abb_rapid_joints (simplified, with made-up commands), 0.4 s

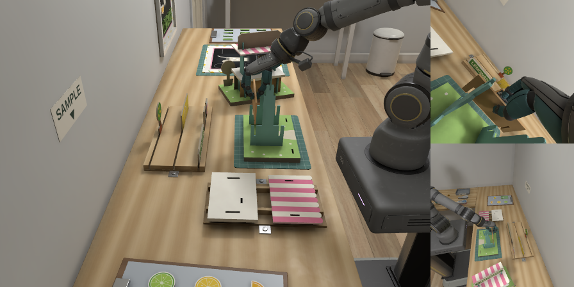R joints 42 -17 16 134 36 25 -49, 408 -108 955, 7 -9 -99, 99 -6 8, 0, tips 13 33 104, 18 45 105, 4 45 105. Torso joints 468. Base. Camera 516 774 1385, 0 -84 -55, -100 1 -1
MoveAbsJ [41.6,-17.2,16.4,134.3,35.8,25.5,-49.5], v10, fine, tool0;
g_MoveTo 0.0;
Set_thumb [13.0,32.7,104.1];
Set_index [17.6,44.7,104.8];
Set_middle [4.1,45.4,104.9];
Set_torso [467.6];
Set_base [0.0,0.0,0.0];

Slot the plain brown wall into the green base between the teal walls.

MoveAbsJ [41.1,-16.9,15.8,135.0,36.3,24.8,-50.4], v20, fine, tool0;
Set_thumb [14.0,41.9,101.0];
Set_index [17.0,38.2,102.1];
Set_middle [3.7,42.4,103.6];
Set_base [-0.1,-0.1,0.0];
